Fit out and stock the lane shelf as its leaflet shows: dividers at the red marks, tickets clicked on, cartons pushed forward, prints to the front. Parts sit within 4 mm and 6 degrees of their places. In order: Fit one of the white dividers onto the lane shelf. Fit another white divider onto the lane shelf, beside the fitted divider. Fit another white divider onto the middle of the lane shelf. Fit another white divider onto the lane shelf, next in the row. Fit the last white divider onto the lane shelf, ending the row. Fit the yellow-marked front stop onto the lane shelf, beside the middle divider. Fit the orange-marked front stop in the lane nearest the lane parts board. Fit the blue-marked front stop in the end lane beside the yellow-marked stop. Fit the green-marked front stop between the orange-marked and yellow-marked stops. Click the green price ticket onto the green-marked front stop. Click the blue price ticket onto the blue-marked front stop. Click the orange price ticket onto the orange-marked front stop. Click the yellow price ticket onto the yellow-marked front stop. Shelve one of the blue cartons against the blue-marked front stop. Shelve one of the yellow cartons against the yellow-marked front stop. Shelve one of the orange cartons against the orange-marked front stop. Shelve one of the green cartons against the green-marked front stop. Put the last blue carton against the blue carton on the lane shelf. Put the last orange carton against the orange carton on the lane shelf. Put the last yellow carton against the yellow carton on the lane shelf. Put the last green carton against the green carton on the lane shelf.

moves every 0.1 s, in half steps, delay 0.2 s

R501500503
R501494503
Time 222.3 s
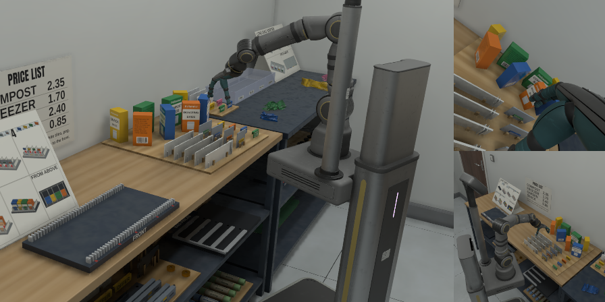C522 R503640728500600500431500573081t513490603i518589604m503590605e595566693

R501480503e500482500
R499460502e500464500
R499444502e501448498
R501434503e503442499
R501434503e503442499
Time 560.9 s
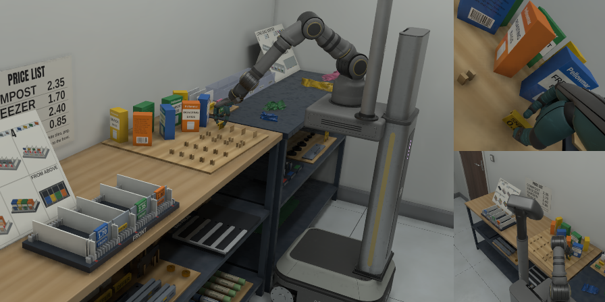C522 R506682788500600500412500547009t513524604i513555605m505537562e585578781

Rt500502500i500499500
Rt500504500i500497500
hold
Rt500504500i500496500
Rt500504500i500496500
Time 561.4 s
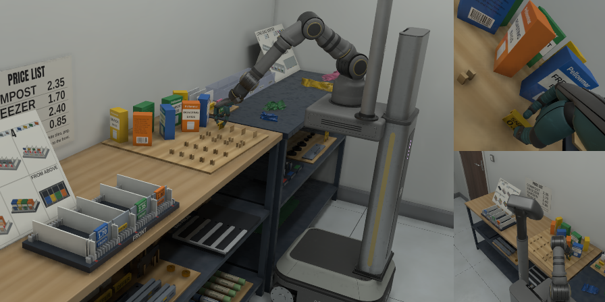C522 R506682789500600500412500547005t513527604i513553605m505537562e585578781

hold
Rt499504500i500496500
Rt500499500i501496500
Rt500501500i500499500
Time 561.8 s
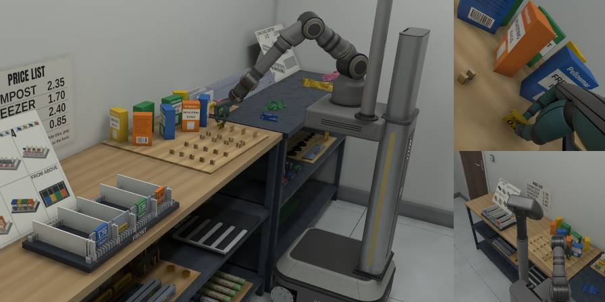C522 R506682789500600500412500547001t513530605i513550605m505537562e585578781

Rt501505498i501496498m500500499
R500498500t501510497i501494497m500500497
R500488500
R499476502i501494498m500500497
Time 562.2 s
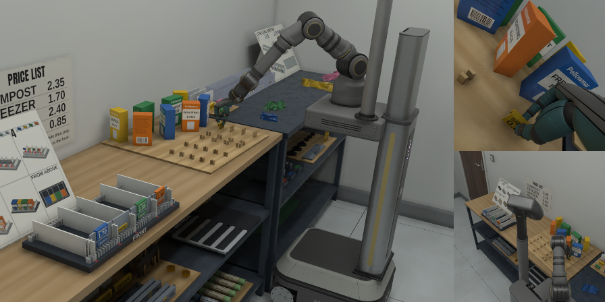C522 R506682789500600500412500547000t513530604i514549605m505537561e585578781

R501460503m500500497
R501452503
R501452503i501493498m500500497
R501460503
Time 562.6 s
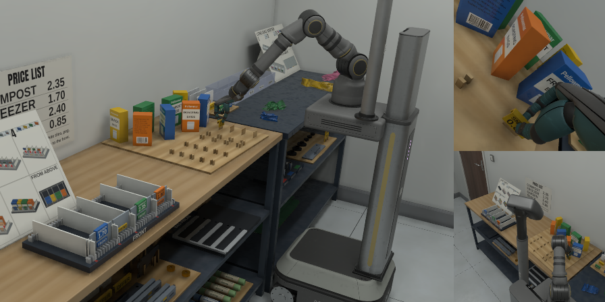C522 R506677788499600500412500547000t513531604i514549605m505537557e586575783

R502472501
Rm500500498
hold
hold
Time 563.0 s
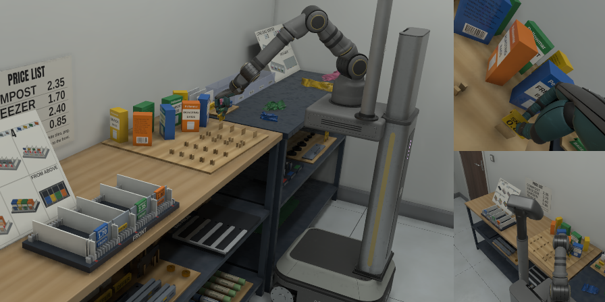C522 R506672788500600500412500547000t513531604i514549605m506537555e588572785

Rm500501498
hold
R500498500
R498496490
R496492474
R492488453500498500500
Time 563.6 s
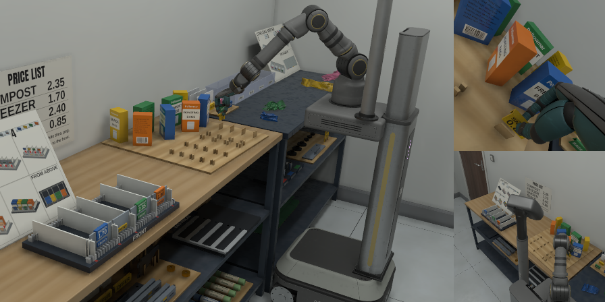C522 R506672788500600500412500547000t513531604i514549605m506538553e588572785

R488482432
R485478413503498499500
R484476402503498499500
R485474393503498499500
